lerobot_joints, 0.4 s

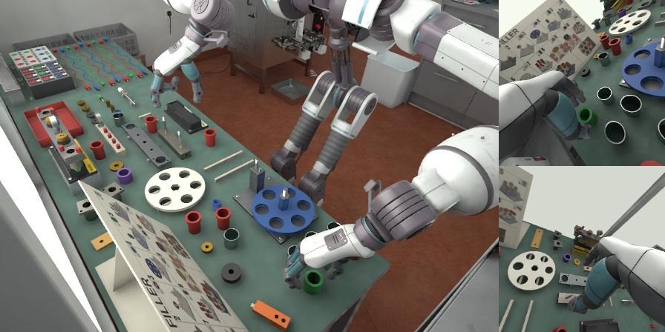R joints 132 29 -104 118 66 -90 110, 660 -1 225, 0 -1 -100, 94 -34 0, 61, tips 21 3 153, 21 113 154, 9 55 92. L joints 74 84 -62 97 100 -43 -25, 654 557 53, 0 0 -100, -87 49 0, 56, tips 21 -20 153, 34 -96 155, 9 -96 154. Torso joints 468. Base. Camera 1019 753 710, -48 -57 -67, -78 62 3
{"right_j1.pos": 131.8, "right_j2.pos": 28.7, "right_j3.pos": -104.3, "right_j4.pos": 118.4, "right_j5.pos": 65.7, "right_j6.pos": -90.2, "right_j7.pos": 110.1, "right_grip.pos": 51, "right_thumb_x.pos": 21.5, "right_thumb_y.pos": 2.9, "right_thumb_z.pos": 153.2, "right_index_x.pos": 21.4, "right_index_y.pos": 113.2, "right_index_z.pos": 154.5, "right_middle_x.pos": 8.7, "right_middle_y.pos": 54.7, "right_middle_z.pos": 92.4, "left_j1.pos": 73.6, "left_j2.pos": 84.3, "left_j3.pos": -62.1, "left_j4.pos": 96.6, "left_j5.pos": 99.8, "left_j6.pos": -43.3, "left_j7.pos": -25.4, "left_grip.pos": 47, "left_thumb_x.pos": 21.3, "left_thumb_y.pos": -19.7, "left_thumb_z.pos": 153.2, "left_index_x.pos": 33.7, "left_index_y.pos": -96.1, "left_index_z.pos": 154.6, "left_middle_x.pos": 9.0, "left_middle_y.pos": -96.3, "left_middle_z.pos": 154.2, "t1.pos": 467.7, "forward.pos": 0.0, "left.pos": 0.0, "turn_left.pos": 0.0}

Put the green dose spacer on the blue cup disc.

{"right_j1.pos": 131.8, "right_j2.pos": 28.7, "right_j3.pos": -104.3, "right_j4.pos": 118.4, "right_j5.pos": 65.7, "right_j6.pos": -90.2, "right_j7.pos": 110.1, "right_grip.pos": 51, "right_thumb_x.pos": 21.6, "right_thumb_y.pos": 2.8, "right_thumb_z.pos": 153.2, "right_index_x.pos": 21.4, "right_index_y.pos": 113.5, "right_index_z.pos": 154.5, "right_middle_x.pos": 8.7, "right_middle_y.pos": 54.3, "right_middle_z.pos": 91.8, "left_j1.pos": 72.4, "left_j2.pos": 83.8, "left_j3.pos": -62.5, "left_j4.pos": 96.0, "left_j5.pos": 99.6, "left_j6.pos": -41.6, "left_j7.pos": -25.8, "left_grip.pos": 47, "left_thumb_x.pos": 21.5, "left_thumb_y.pos": -19.3, "left_thumb_z.pos": 153.2, "left_index_x.pos": 33.6, "left_index_y.pos": -96.2, "left_index_z.pos": 154.6, "left_middle_x.pos": 9.0, "left_middle_y.pos": -96.3, "left_middle_z.pos": 154.2, "t1.pos": 467.8, "forward.pos": 0.0, "left.pos": 0.0, "turn_left.pos": 0.0}
